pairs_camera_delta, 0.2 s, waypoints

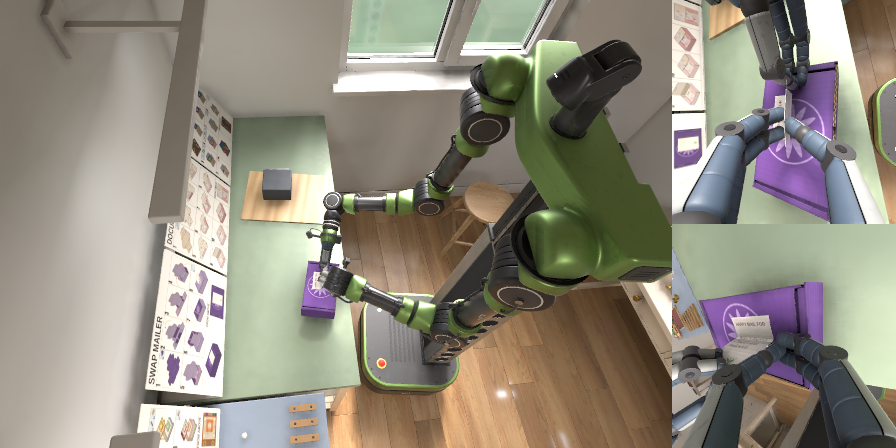R -45 157 1445, -16 91 38, 6 -37 93, 0, tips 0 -7 145, 12 1 145, -12 1 145. L -36 193 1371, -45 -1 89, 82 38 42, 0, tips 0 7 145, 12 -6 147, -12 -4 145. Base. Camera 1387, 6 -52 -85

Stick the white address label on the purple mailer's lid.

R: position x=+0 y=+4 z=+3 rotation rx=+0.1 ry=+0.0 rz=+0.0 thumb thumb_x=+0 thumb_y=+2 thumb_z=-1 index index_x=+0 index_y=+1 index_z=+0 middle middle_x=+0 middle_y=+2 middle_z=+1 | L: position x=+0 y=+0 z=-1 rotation rx=+0.0 ry=-0.1 rz=+0.2 thumb thumb_x=+0 thumb_y=-10 thumb_z=-5 index index_x=+0 index_y=+11 index_z=-5 middle middle_x=+0 middle_y=+2 middle_z=-1 | base forward=+0 left=+0 turn_left=+0.0
